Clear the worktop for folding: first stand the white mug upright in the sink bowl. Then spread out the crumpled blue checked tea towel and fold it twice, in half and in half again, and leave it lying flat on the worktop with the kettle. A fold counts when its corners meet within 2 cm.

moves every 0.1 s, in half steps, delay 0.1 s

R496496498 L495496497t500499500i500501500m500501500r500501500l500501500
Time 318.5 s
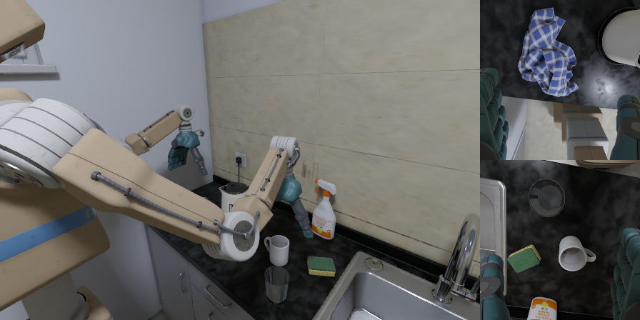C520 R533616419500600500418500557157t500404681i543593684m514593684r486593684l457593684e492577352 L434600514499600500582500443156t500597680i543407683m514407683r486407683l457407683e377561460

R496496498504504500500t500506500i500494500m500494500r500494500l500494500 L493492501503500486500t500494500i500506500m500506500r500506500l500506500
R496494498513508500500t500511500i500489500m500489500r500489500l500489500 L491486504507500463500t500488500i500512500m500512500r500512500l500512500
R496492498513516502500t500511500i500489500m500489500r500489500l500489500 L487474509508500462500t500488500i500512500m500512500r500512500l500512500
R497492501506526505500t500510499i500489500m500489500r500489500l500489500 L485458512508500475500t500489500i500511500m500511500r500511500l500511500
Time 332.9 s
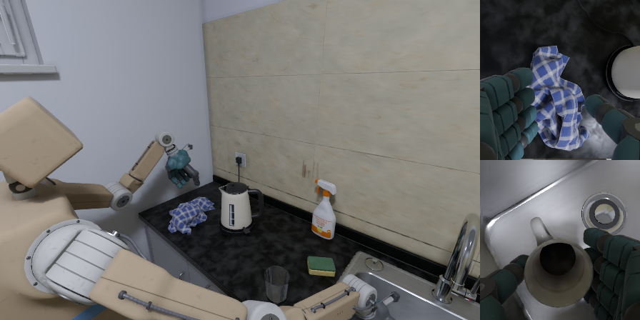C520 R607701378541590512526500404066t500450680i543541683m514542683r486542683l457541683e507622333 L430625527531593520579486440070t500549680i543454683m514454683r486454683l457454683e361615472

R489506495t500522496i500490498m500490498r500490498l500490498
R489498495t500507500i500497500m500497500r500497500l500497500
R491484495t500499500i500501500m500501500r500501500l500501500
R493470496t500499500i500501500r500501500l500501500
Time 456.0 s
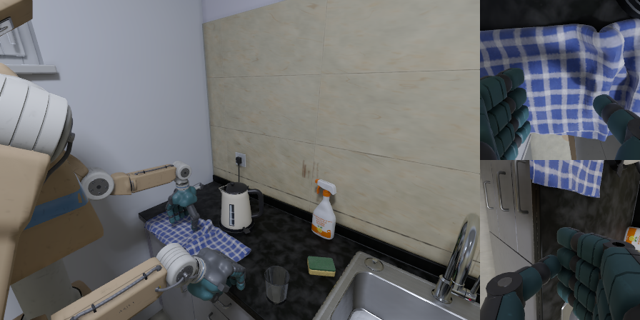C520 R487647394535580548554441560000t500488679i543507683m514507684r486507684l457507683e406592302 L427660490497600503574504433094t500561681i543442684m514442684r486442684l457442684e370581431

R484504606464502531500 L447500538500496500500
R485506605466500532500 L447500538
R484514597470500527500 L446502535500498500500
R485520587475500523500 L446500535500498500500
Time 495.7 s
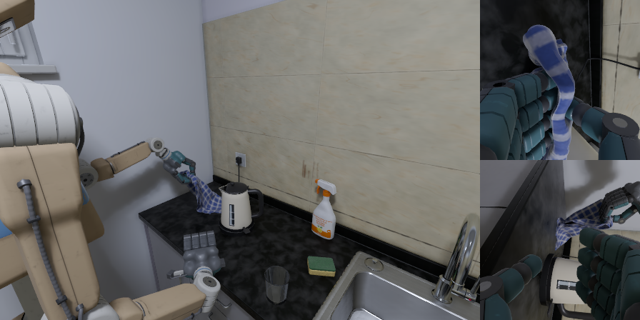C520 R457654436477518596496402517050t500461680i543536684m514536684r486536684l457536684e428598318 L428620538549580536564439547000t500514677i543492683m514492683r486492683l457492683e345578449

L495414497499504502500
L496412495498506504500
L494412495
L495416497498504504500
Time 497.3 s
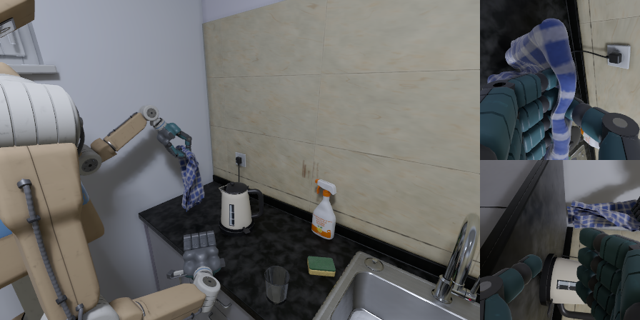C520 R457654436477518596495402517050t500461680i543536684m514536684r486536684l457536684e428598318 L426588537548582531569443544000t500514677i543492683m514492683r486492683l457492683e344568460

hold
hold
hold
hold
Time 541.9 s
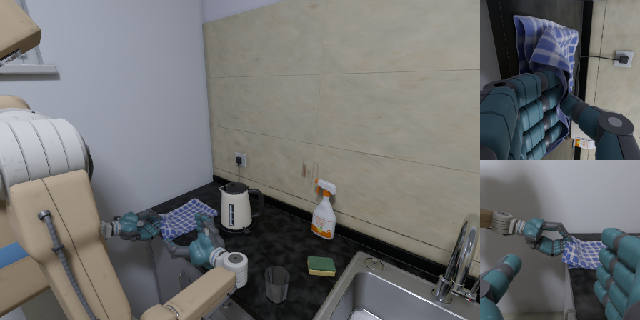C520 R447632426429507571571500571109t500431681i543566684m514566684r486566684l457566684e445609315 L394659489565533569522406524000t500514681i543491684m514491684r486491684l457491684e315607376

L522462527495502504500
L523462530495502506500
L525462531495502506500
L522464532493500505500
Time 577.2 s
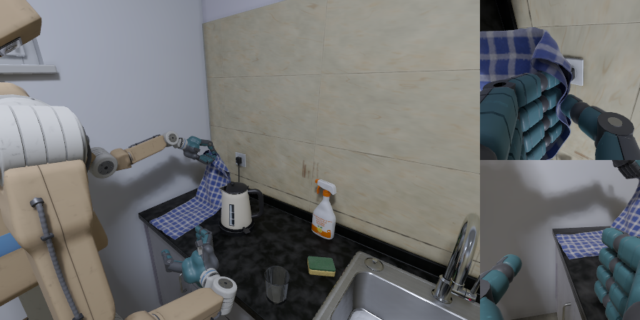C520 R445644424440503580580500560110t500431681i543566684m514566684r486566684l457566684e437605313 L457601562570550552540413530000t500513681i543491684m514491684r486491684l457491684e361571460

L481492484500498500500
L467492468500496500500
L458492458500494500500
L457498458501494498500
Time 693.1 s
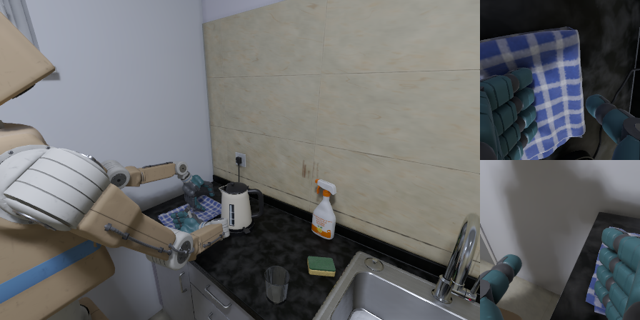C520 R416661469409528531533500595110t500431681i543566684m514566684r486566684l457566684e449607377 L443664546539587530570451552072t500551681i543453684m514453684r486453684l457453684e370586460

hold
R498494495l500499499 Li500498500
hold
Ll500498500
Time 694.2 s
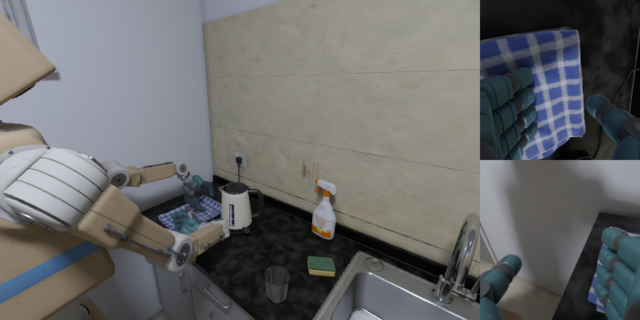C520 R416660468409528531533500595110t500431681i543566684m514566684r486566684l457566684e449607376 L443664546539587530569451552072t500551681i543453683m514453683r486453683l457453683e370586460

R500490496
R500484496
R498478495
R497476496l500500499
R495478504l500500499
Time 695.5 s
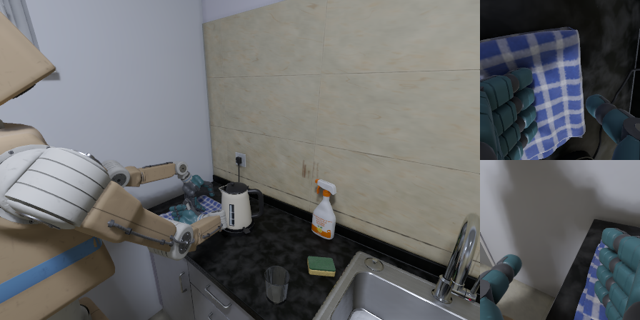C520 R413655476409528531532500595110t500431681i543566684m514566684r486566684l457566684e449603382 L443664546539587530569451552072t500551681i543453683m514453683r486453683l457453683e370586460

Rl500499500
Rl500500499
R498498495l500500499
R498502495l500500499
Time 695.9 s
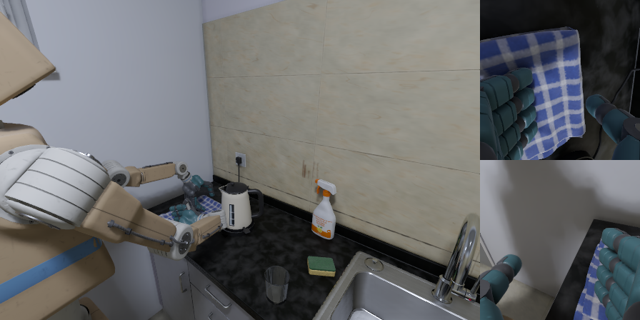C520 R413655475409528531532500595110t500431681i543566684m514566684r486566684l457566684e448603382 L443664546539587530569451552072t500551681i543453683m514453683r486453683l457453683e370586460

R498508495l500499500
R498510495l500499500 Ll500498501
R498510495l500499500 Li500498501m500498501
R498510495l500500499
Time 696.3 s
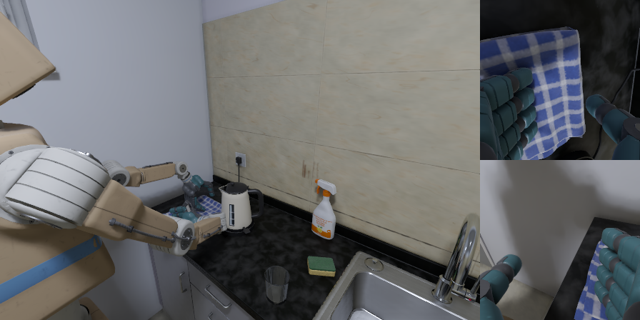C520 R413658476409527531532500595110t500431681i543566684m514566684r486566684l457566684e450600385 L443664546539587530569451552072t500551681i543453683m514453683r486453683l457453683e370586460

R499508493l500500499
R499502493l500500499
R500498491l500499500
R501494489l500499500
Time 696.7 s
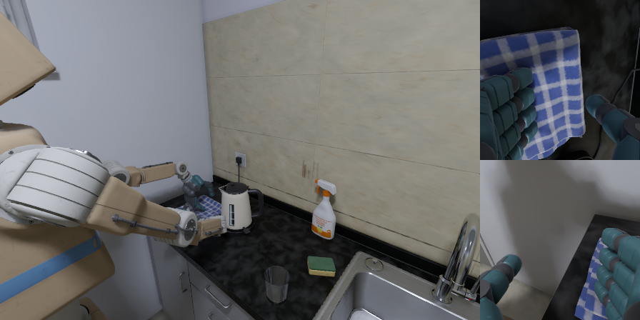C520 R413661476409527531532500595110t500431681i543566684m514566684r486566684l457566684e451597388 L443664546539587530570451552072t500551681i543453684m514453684r486453684l457453684e370586460

R504494488l500500499 Li500498500m500498500l500498500
R505494487l500500499
R505492487l500499500
R506494485l500499500
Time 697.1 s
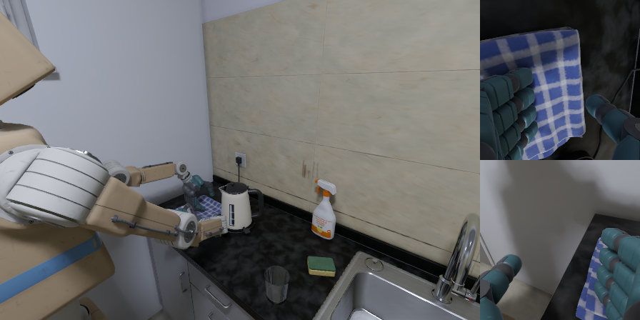C520 R414661475409528531532500595110t500431681i543567684m514567684r486567684l457567684e451599386 L443664546539587529570451552072t500551681i543453684m514453684r486453684l457453684e370586460

R506494485l500499500
R506494485
R506494485
R507494486
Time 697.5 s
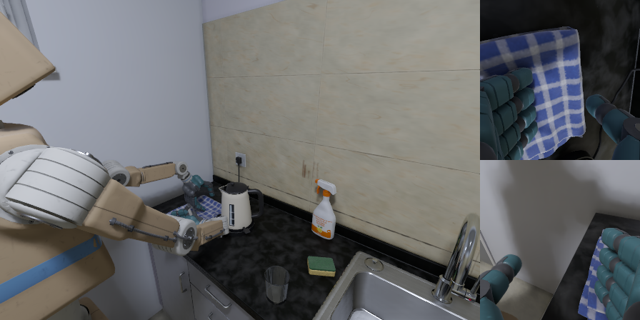C520 R416661473409528531532500595110t500431681i543567684m514567684r486567684l457567684e451601383 L443664546539587530569451552072t500551681i543453684m514453684r486453684l457453684e370586460

R506494488
R506494488
R506494488
R506494488
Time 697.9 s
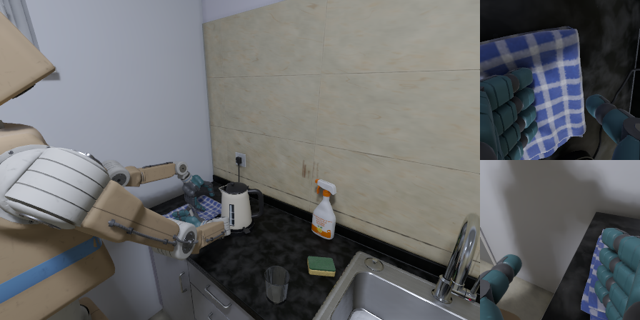C520 R418660471409528531532500595110t500431681i543567684m514567684r486567684l457567684e451603382 L443664546539587530569451552072t500551681i543453684m514453684r486453684l457453684e370586460

R505494487
R505494487 Li500497500l500497500
R505494489 Lm500497500
R505496491
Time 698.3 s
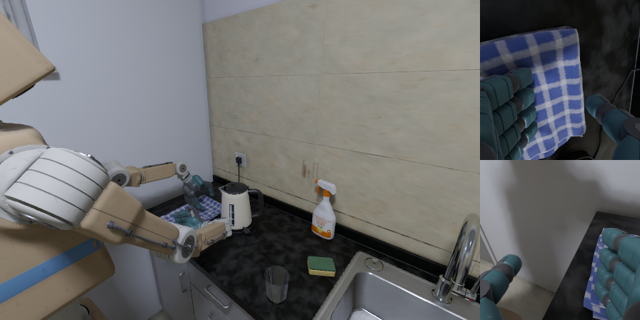C520 R419660470409528531532500595110t500431681i543567684m514567684r486567684l457567684e452604380 L443664546539587530569451552072t500551681i543453684m514453684r486453684l457453684e370586460

R505496491
R503494490
R501490494 Li500498500m500498500l500498500
R502484496
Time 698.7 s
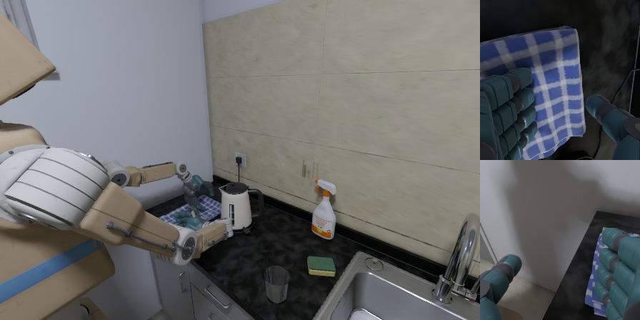C520 R420660469409528531533500595110t500431681i543567684m514567684r486567684l457567684e452605379 L443664546539587530569451552072t500551681i543453683m514453683r486453683l457453683e370586460

R503478499
R503476499
R502478501
R500482500l500499500
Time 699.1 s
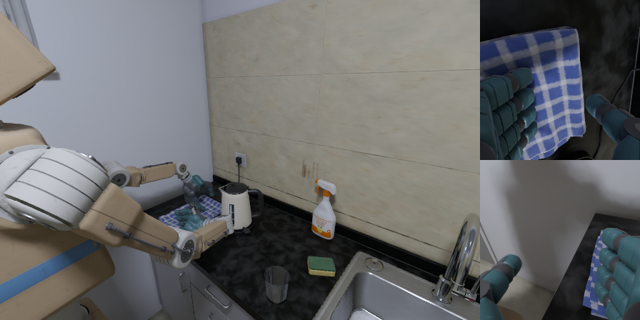C520 R421656470409528531533500595110t500431681i543567684m514567684r486567684l457567684e451606378 L443664546539587530569451552072t500551681i543453683m514453683r486453683l457453683e370586460

Rl500499500
Rl500499500
Rl500499500
Rl500499500
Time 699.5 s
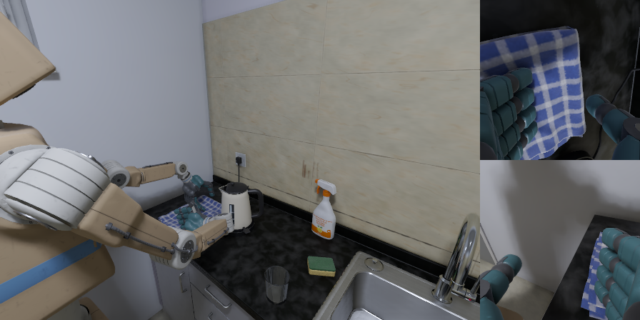C520 R421656470409528531533500595110t500431681i543567684m514567684r486567684l457567684e451606377 L443664546539587530569451552072t500551681i543453683m514453683r486453683l457453683e370586460

R501494494l500499500 L494504490
R502488487502502501500l500499500 L496496491
R501482476502504501500l500499500 L496486491i500498501m500498501l500498501
R503474459503508504500l500499500 L494474490
R503466445504510506500l500499500 L496462491i500500501m500500501r500500501l500501500
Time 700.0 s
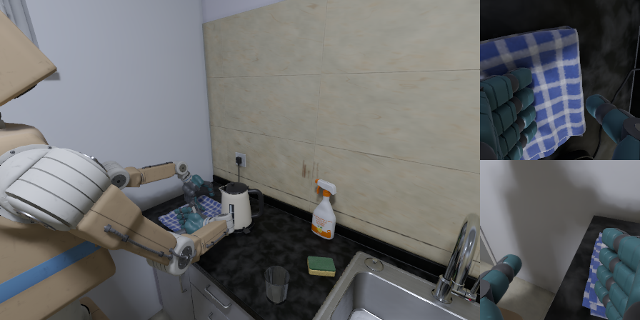C520 R421653467410527534535500594110t500431681i543567684m514567684r486567684l457566684e447612369 L443663545539587529570451552074t500551681i543451684m514451684r486451684l457451684e368588459

R506464440504512506500l500499500 L494456490i500502500m500502500r500502500
R508464441504512506500t500496500i500503500m500503500r500503500l500503500 L489452486
R510468440504514506500t500491500i500508500m500508500r500508500l500508500 L482444477
R511472438505516507500t500486500i500514500m500514500r500514500l500514500 L476434472t500503500i500497500m500497500r500497500l500497500
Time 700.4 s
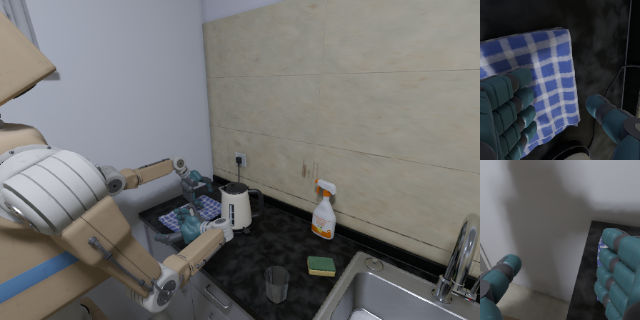C520 R423646455413524543544499590112t500430681i543568684m514568684r486568684l457568684e439621351 L441654543540587530569450552073t500551681i543452684m514452684r486452684l457452684e363594457

R514478433506518510500t500485500i500512500m500512500r500512500l500512500 L465436459t500508500i500491500m500491500r500491500l500491500
R516484429506520510500t500481500i500516500m500516500r500516500l500516500 L453446447t500514500i500486500m500486500r500486500l500486500
R519488429506522510500t500486501i500515500m500515500r500515500l500515500 L442462439501504498500t500518500i500483500m500483500r500483500l500483500
R520490430508524511500 L435472433503506499500t500520500i500482500m500482500r500482500l500482500
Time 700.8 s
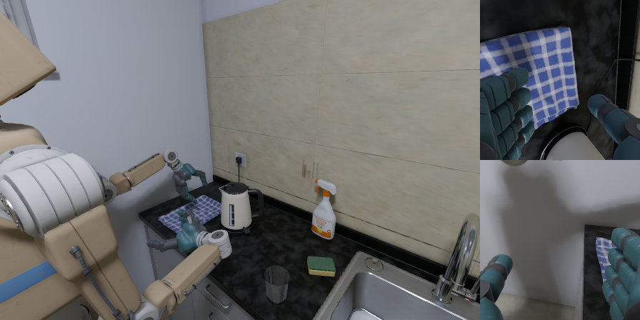C520 R427642441420518557558498582147t500412681i543585684m514585684r486585684l457585684e432625331 L432641534540586530569450552090t500558681i543443684m514443684r486443684l457443684e351603451

R520492430508524511500t500494499 L432480431502506501500t500521499i500481499m500481499r500481499l500481499
R523492429508524511500 L433480430504508502500t500519499i500481499m500481499r500481499l500481499
R522492430506524510500 L433480430505508503500t500520499i500481499m500481499r500481499l500481499
R519494436506524510500 L433480430504506505500t500520500i500484500m500484500r500484500l500484500
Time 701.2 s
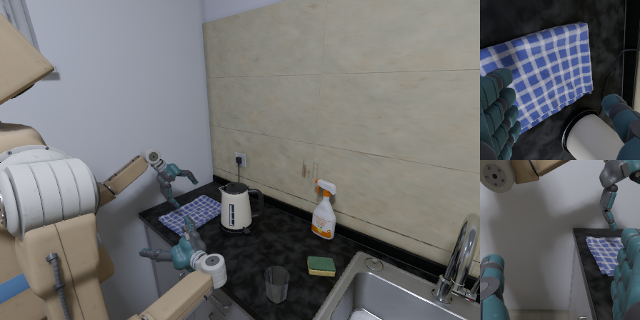C520 R432640426431509572572499569157t500405681i543593684m514593684r486593684l457593684e425624310 L417636519541586531572448546133t500579681i543420684m514420684r486420684l457420684e337613441

R514494451505518507500 L433480430506502505500
R509496469504512505500 L433480430508500506500i500495500m500495500r500495500l500495500
R506498485 L433482430508498506500
R503498495 L433482430507496508500
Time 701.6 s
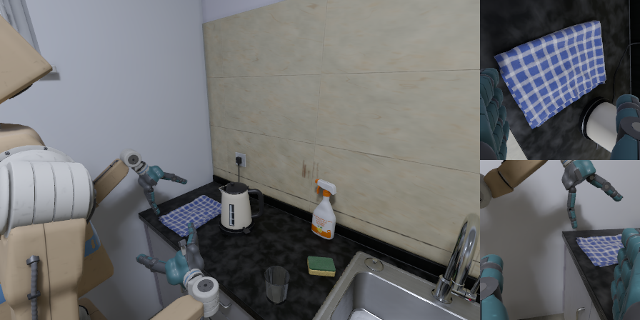C520 R434639416440504580580500560157t500404680i543593684m514593684r486593684l457593684e422622301 L402632504538585536574448542156t500597680i543407683m514407683r486407683l457407683e325619428

L434480428505494507500
L435480429506492505500
L439482435504492505500
L444484442503492504500
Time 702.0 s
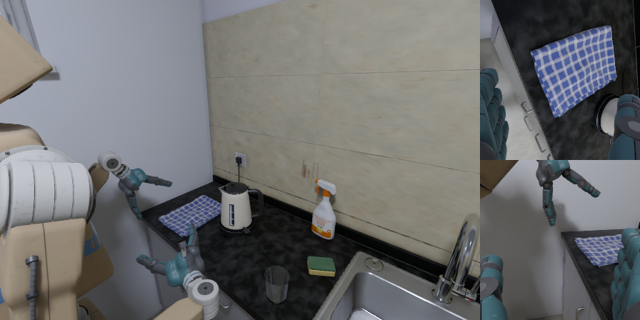C520 R435639416440503580580500560157t500404680i543593684m514593684r486593684l457593684e422622301 L387628488533584543574449543156t500597680i543407683m514407683r486407683l457407683e317622414

L460488459502496505500
L477492475499498506500
L492494489
hold
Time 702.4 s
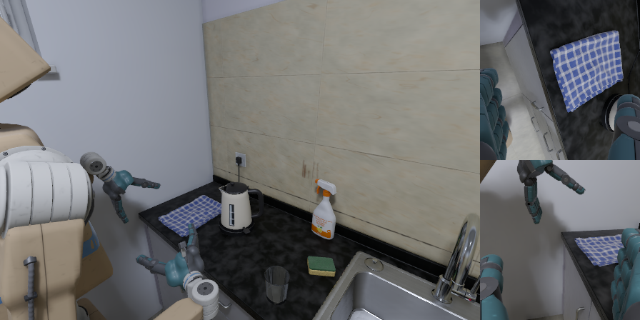C520 R435639416440503580580500560157t500404680i543593684m514593684r486593684l457593684e422622301 L380626481529585545575451545156t500597680i543407683m514407683r486407683l457407683e315623409

hold
L499498497
hold
hold
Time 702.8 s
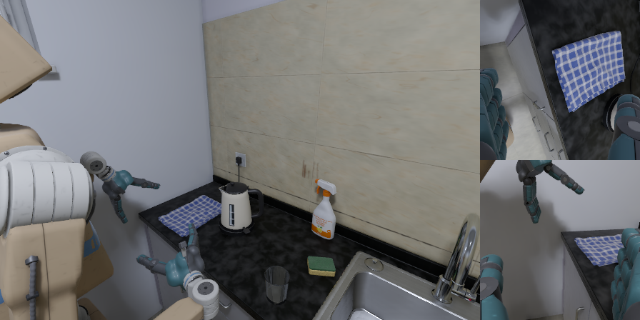C520 R435639416440504580580500560157t500404680i543593684m514593684r486593684l457593684e422622301 L380626481529585544575451545156t500597680i543407683m514407683r486407683l457407683e315623409

R501500498 L501498498
R500500500 L503498499
hold
hold
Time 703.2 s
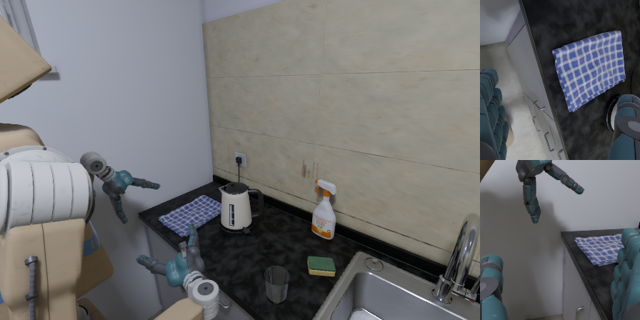C520 R435640417440503580580500560157t500404680i543593684m514593684r486593684l457593684e422622301 L380626481529585544575451545156t500597680i543407683m514407683r486407683l457407683e316623409

hold
hold
hold
R501498498
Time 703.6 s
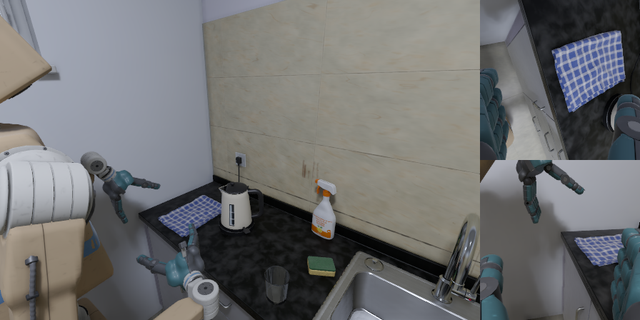C520 R435640417440504580580500560157t500404680i543593684m514593684r486593684l457593684e422622301 L380626481529585544575451545156t500597680i543407683m514407683r486407683l457407683e316623409

hold
hold
hold
hold
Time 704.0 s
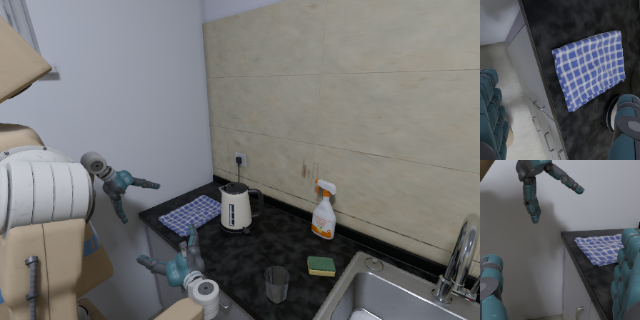C520 R435640417440504580580500560157t500404680i543593684m514593684r486593684l457593684e423622301 L380626481529585544575451545156t500597680i543407683m514407683r486407683l457407683e316623409

done
